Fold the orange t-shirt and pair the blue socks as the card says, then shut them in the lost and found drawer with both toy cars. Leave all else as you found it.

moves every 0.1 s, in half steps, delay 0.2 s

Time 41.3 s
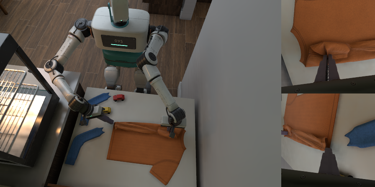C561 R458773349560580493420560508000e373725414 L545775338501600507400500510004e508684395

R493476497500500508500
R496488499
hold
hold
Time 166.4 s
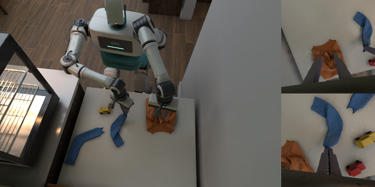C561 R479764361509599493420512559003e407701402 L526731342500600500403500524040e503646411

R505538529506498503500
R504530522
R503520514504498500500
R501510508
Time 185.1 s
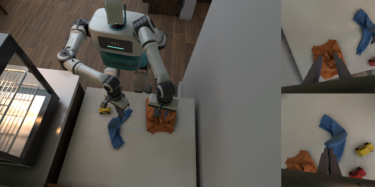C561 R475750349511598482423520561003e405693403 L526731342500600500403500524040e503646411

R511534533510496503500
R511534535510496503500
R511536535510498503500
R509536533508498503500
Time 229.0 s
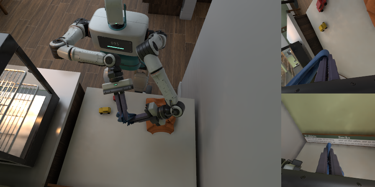C561 R483701324521555419405530496006e401678407 L488738338418557501553576462004e507663393

R504504502500500498500 L500500500472518501500
R504504500 L500500500474520500500
R502506500500500498500 L500500500474520500500
R502506502 L500500500472518501500
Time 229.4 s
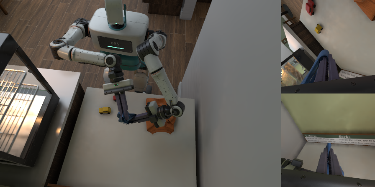C561 R484702325521554419405531496006e401679407 L488738338418557501546568443004e508663393

R502506502500502498500 L500500500472518501500
R504506502 L500498500474520500500
R504506502500500498500 L500500500474520500500
R504506502500500498500 L500500500472518501500e492506499
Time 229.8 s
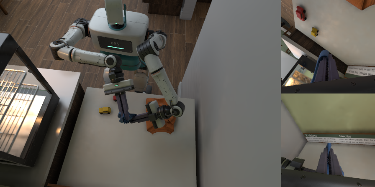C561 R484704325521554419405532497006e401679407 L488738338418557501535552422004e508663393

R502506500 L500500500472518501500e484512499
R504506502500502498500 L500500500474520500500
R502506502500502496500 L500500500474520500500
R504506502 L500500500474518500500
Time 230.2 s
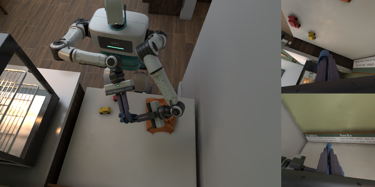C561 R485705325522554419406533496006e401680407 L488738338418557501525536410004e506664393

R502506500 L500500500472518501500
R504506502500500498500 L500500500472520501500
R504506502 L500500500474520500500
R502504502 L500500500474518500500
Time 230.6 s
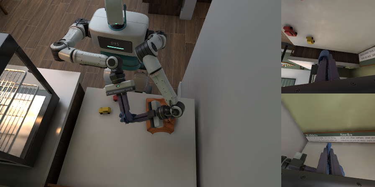C561 R486706326522554419406534497006e401681406 L488738338418557501509514401004e507664392

R504506502500500498500 L500500500472518501500
R504506502 L500500500472520501500
R504506502500502498500 L500500500474520500500
R504506502 L500500500474518500500
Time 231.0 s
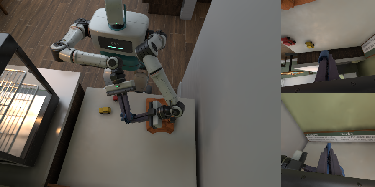C561 R486707326523554419407535497006e401682406 L488738338418557501496496400004e507664393

R504508502500500498500 L500500500472518499500
R502506502500500498500 L500500500474518502500
R502504502 L500500500480516500500
R502504502 L500500500486510501500
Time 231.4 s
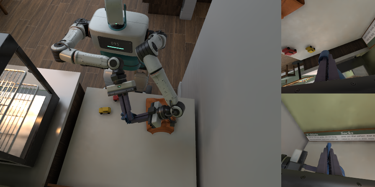C561 R487709327523553419407536498006e401682406 L488738338418557501482476405004e507664393

hold
L500500500498502500500
L500500500
hold
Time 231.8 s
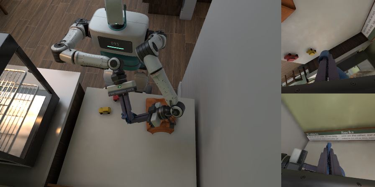C561 R487710327523553419407537498006e401683406 L488738338418557501475466409004e507664393

hold
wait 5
R500502498502500498500
R501508494504500496500 L500502502
R503518488506498497500 L500506504500500502500
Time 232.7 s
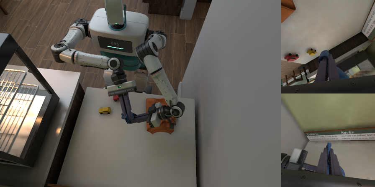C561 R487710327523553419407537498006e401683406 L488738338418557501475466410004e507664392

R505530484510496497500 L499508506
R506538480512496495500 L499510506500500502500
R506542482515496493500 L497510506500500502500
R505544484514496495500 L499512506500500502500
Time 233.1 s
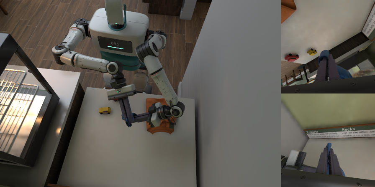C561 R488714324526558423408539499006e401685405 L488739339417556501475465410004e507664392

R505544486514496495500 L499510506500500504500
R505544488514494495500 L499510506
R507544493512494495500 L499510506500500502500
R506546499512494495500 L499510506500500502500
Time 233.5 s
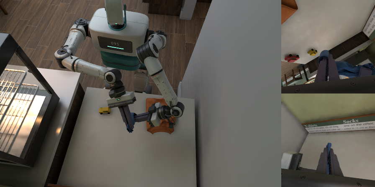C561 R489725321532566432410543500006e403692403 L487742340416554501476465409004e508665391

R508548501514494495500 L499512506500500504500
R506546503514494495500 L499512506
R506546505514494495500 L499510506500502502500
R503544506512496495500 L499510506500500502500
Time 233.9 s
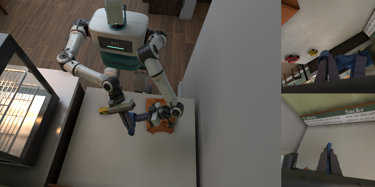C561 R491734320536571439411546500006e404696402 L487744342415553501477464409004e508666391

R503546510512496495500 L499510506500500504500
R503542514512494495500 L499510506
R501534512511494495500 L500508504
R499522508508496497500 L500506504500500502500
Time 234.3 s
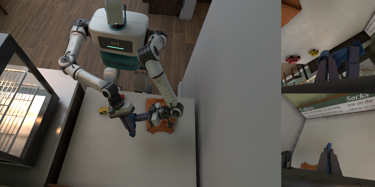C561 R492745323542575449413549501006e404703402 L487747343414551501477464410004e509667390

R500512504
L500500500
hold
hold
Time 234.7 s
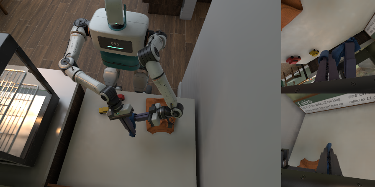C561 R492749324543577453413550501006e403705402 L487747343413550501478464409004e509668389

hold
hold
hold
hold
hold
R500500500500500500539
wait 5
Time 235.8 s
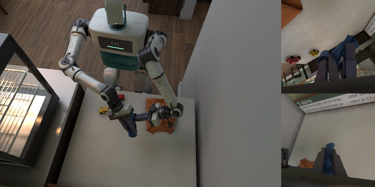C561 R492748324543577453413550501042e404705402 L487747343413550501478464410004e509668389

hold
hold
hold
hold
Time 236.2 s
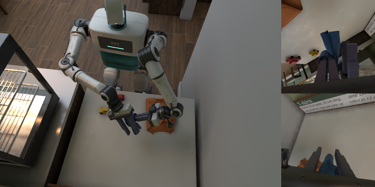C561 R492748324543577453413550501045e404705402 L487747343413550501478464410004e509668389

hold
hold
R496496500
R492488497
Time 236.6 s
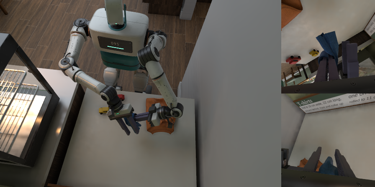C561 R492748324543577453413550501045e404705402 L487747343413550501478464410004e509668389

R486478497
R480470496
R478466498
R476468500
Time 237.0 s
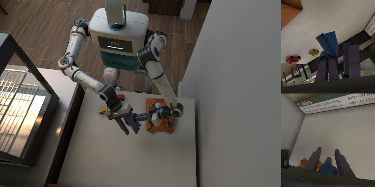C561 R490746323543577453413550501045e402704402 L487747343413550501478464410004e509668389

R478472502
R484478503
R492486503
hold
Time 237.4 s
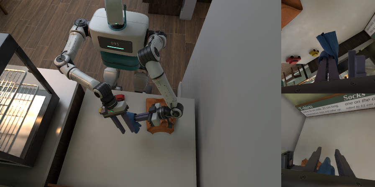C561 R485739323543577453413550501045e399701402 L487747343413550501478464410004e509668389

R500500500
hold
hold
hold
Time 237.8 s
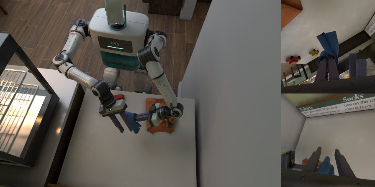C561 R484737324543577453413550501045e398700403 L487747343413550501478464409004e509668389

hold
hold
R492498501500500498497 L495504510504498500500
R486496503502500498492 L490508517508496501500
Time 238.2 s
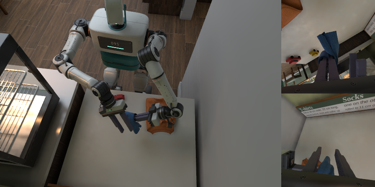C561 R484737324543577453413550501045e398700403 L487747343413550501478464410004e509668389

R478494504 L486512523512494501500
R475496508504498500487 L484516525514492501500
R475498510504496500500 L486518523516490499500
R475500512504496500494 L490518517518490500500
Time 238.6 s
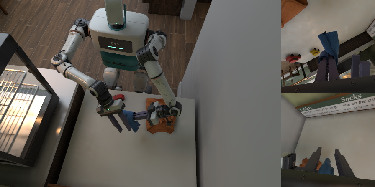C561 R480737324544577454414551502032e394700403 L485750347413549501482470406004e507668390

R477502514504498500500 L495518510516492501500
R474504516506498501493 L498520502514492503500
R476512518508496501500 L500522496514492501500
R478518518508496501494 L501524492512494501500e497526486
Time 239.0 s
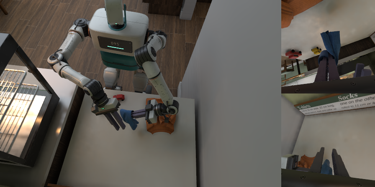C561 R476737327545578457414550501026e390700404 L483753350413549501488480403004e505669390

R484520517508496501500 L501522490510494503500e497528486
R489518513506496501496 L503520488508496503500
R495516510504496500500 L505516484506496501500
R497516506504498500500 L504514482e501522490
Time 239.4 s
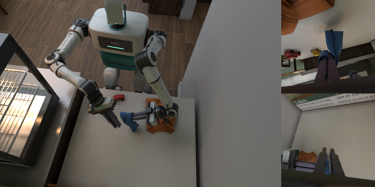C561 R471740330546581462413550502013e386702405 L483758349412547502493489401004e506674387

R497516506504498500500 L504512480502498500500e501524490
R500516504504498502492 L506514478504498502500
R500516504504498502500 L506514476504496502500
R502516504 L504514478e503524490
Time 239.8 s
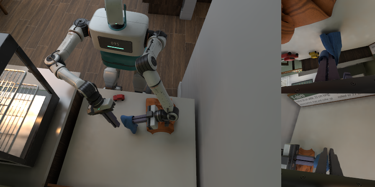C561 R470743332546582466413550501008e385704405 L484761345412547502494493400004e507678385

R500516504504498500500 L504512480502498500500e497530490
R500516504504498500500 L504514480e499530490
R504518504504498502500 L504516478502498502500
R504518504504498502500 L504514478
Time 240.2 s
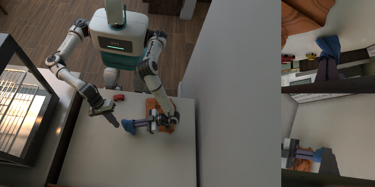C561 R470747333546583469413549502000e386705405 L485764341411546501496495400004e508684382

R504516502504498500500 L504514478
R502516502504498500500 L502514480502498500500e505526492
R502512502 L501512484e499528494
R502508502502500502500 L501508490e496522496
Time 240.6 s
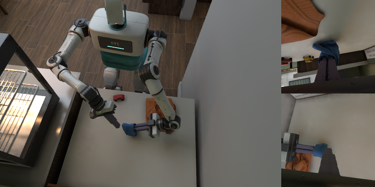C561 R471751334546584472412548502000e387707405 L486767336411545501496496400004e510689380

R500504500 L501504494500500502500e498512500
hold
R500500500
hold
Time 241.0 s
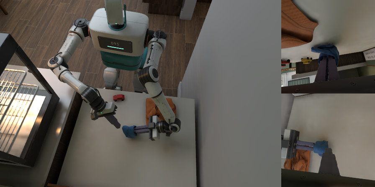C561 R471753334545585473412547502000e388707404 L486769333410544502497497400004e510694379

hold
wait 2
R500500500504506498510
R500500500511514495513
R500500502515522493500
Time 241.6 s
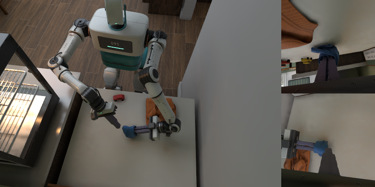C561 R471753334545585473412547502000e388707404 L486769333410544502497496400004e510694379

R500502502519526494522
R500502502519528492500
R502500502519530492516
R500500502521530492500
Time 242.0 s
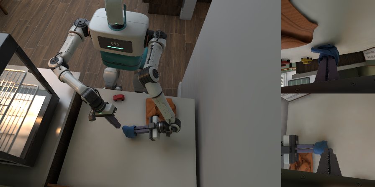C561 R471753334545586476416550523022e389707404 L486769333410544501497496400004e510694379

R500500502521528492509
R500502502519528492500
R502502502519528494508
R502502502521528494500
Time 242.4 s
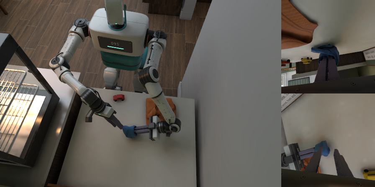C561 R471753335545587479426550546039e390707404 L486769333410544501497496400004e510694379

R502502502521528492509
R502502502519530492500
R502502504519530492508
R502502504519528492500
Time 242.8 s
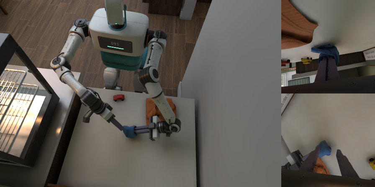C561 R471753335546587482441545567056e392707403 L486769333410544501497496400004e510694379

R500502502519528492509
R502504502521528492500
R504506502521528494500
R506510503519530494500
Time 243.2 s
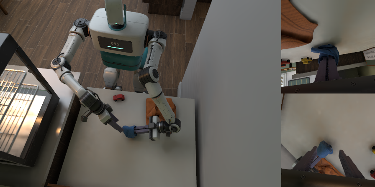C561 R472754336547587484461537584073e392707403 L486769333410544502497496400004e510694379

R508514501519530494500
R514526497519530494500
R523536494517528493500
R525542492512522495500
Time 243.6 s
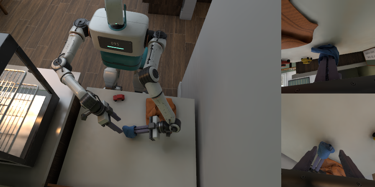C561 R473756336549586487483524596073e393708403 L486769333410544502497496400004e510694379

R525544492508516497500
R527546492
R527546494500502500497
R521538494
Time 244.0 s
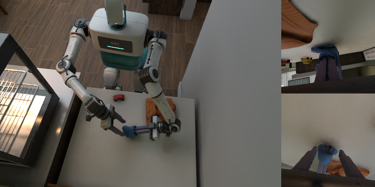C561 R479766335550586487501514599073e400714402 L486769333410544501497496400004e510694379

R514526495
R508514499
hold
hold
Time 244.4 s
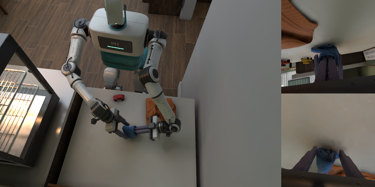C561 R483773334550586487501514599070e404716402 L486769333410544502497496400004e510694379

hold
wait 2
R500500498500500500488
hold
hold
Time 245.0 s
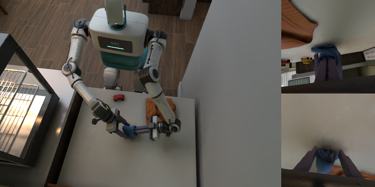C561 R483773334550586487501514599070e404717402 L486769333410544502497496400004e510694379

hold
hold
hold
R500500500500500500490
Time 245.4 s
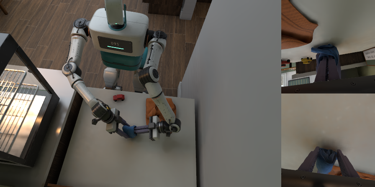C561 R483773334550586487501514599058e404717402 L486769333410544502497496400004e510694379

R500500498500500500488
hold
R500498500
hold
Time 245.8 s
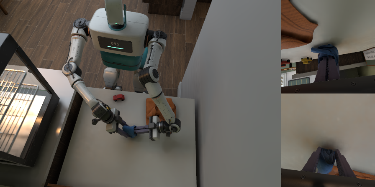C561 R483773333550586487501514599046e404717402 L486769333410544502497496400004e510694379

R498500500500500500490
R500500500500500500490
R500500500500500500497
hold
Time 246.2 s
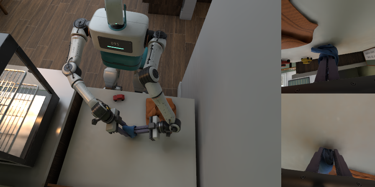C561 R483773333550586487501514599036e404717402 L486769333410544502497496400004e510694379

hold
hold
R500500500500500500490
R500500498
hold
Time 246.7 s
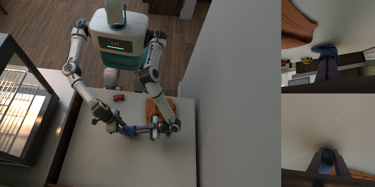C561 R483773333550586487501514599024e404717402 L486769333410544502497496400004e510694379

hold
R500500500
R500500500500500500492
hold
R500500498
